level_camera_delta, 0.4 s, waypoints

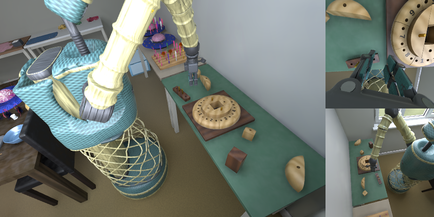R 102 639 853, 1 100 0, 1 0 -100, 34. Base. Camera 803, -11 71 70, 99 15 0

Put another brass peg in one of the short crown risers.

R446549548501500501500 B500500500
